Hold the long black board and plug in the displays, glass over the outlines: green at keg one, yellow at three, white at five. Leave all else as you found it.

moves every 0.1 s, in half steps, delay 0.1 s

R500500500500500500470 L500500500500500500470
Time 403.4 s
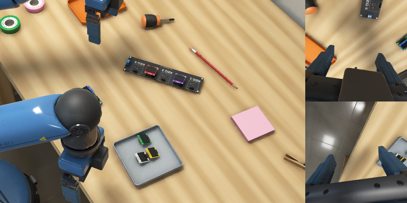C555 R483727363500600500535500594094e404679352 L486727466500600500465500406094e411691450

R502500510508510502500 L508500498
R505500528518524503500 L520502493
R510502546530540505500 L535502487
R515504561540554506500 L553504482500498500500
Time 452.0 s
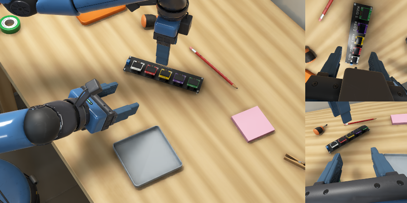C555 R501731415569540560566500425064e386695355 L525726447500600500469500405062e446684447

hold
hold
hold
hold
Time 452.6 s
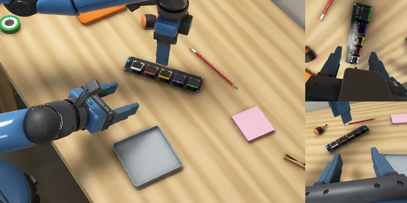C555 R501731415569540560566500425064e386695355 L525726447500600500469500405062e446684447

done
